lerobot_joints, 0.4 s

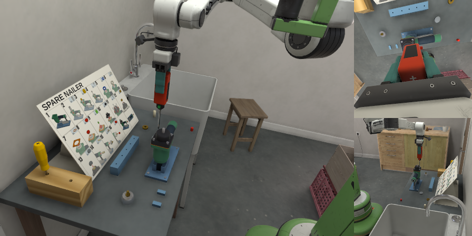R joints 47 106 -97 134 97 -74 -98, 728 74 353, 0 0 -100, 6 -100 0, 46. Torso joints 565. Base. Camera 515 729 657, 19 -83 -52, -95 -29 11
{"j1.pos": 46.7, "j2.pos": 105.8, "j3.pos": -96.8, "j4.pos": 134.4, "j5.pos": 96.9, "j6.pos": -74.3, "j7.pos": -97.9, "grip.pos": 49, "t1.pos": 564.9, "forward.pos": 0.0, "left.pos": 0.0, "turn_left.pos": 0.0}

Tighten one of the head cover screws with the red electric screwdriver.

{"j1.pos": 46.2, "j2.pos": 104.2, "j3.pos": -99.1, "j4.pos": 134.3, "j5.pos": 94.2, "j6.pos": -73.7, "j7.pos": -97.3, "grip.pos": 32, "t1.pos": 564.9, "forward.pos": 0.0, "left.pos": 0.0, "turn_left.pos": 0.0}
